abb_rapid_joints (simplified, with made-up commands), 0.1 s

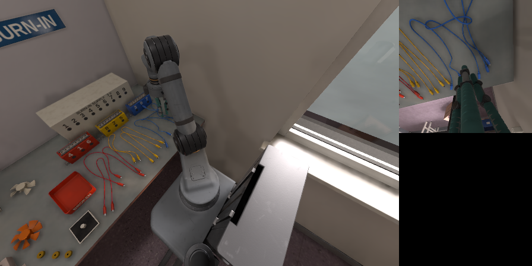R joints 41 -14 29 99 -13 69 -71, 495 -240 108, -5 12 -99, 37 -92 -13, 24. Torso joints 701. Base. Camera -18 110 725, 33 -47 -82, -82 -58 0
MoveAbsJ [41.4,-14.2,28.5,98.9,-13.4,68.7,-71.3], v10, fine, tool0;
g_MoveTo 24.0;
Set_torso [701.3];
Set_base [0.0,0.0,0.0];

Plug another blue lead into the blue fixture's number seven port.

MoveAbsJ [43.6,-15.0,32.8,92.6,-16.3,77.3,-87.8], v300, fine, tool0;
